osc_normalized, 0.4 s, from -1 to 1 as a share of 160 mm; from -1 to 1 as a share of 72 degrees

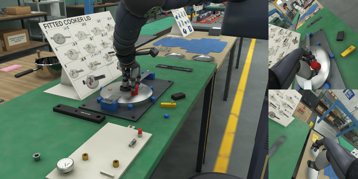R 419 -437 312, 0 0 -100, 100 0 0, 40, tips 15 19 124, 24 75 125, 6 74 125, -10 40 66, -21 39 60. L 389 263 78, 0 1 -100, -41 91 0, 23, tips 16 -27 124, 24 -65 125, 7 -64 125, -10 -42 56, -22 -42 51. Camera -138 1005 457, 53 -75 -39, -82 -58 -1

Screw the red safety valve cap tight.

[0.000, 0.000, 0.000, 0.000, 0.000, 0.000, 0.15, 0.000, 0.000, 0.000, 0.000, 0.000, 0.000, 0.000, 0.000, 0.000, 0.000, 0.000, 0.000, 0.000, 0.000, 0.000, 0.000, -0.001, 0.000, 0.001, 0.007, -0.452, 0.83, -0.007, -0.013, 0.000, -0.003, 0.015, 0.001, 0.000, 0.005, 0.000, 0.000, 0.000, 0.000, 0.000, 0.000, 0.000]
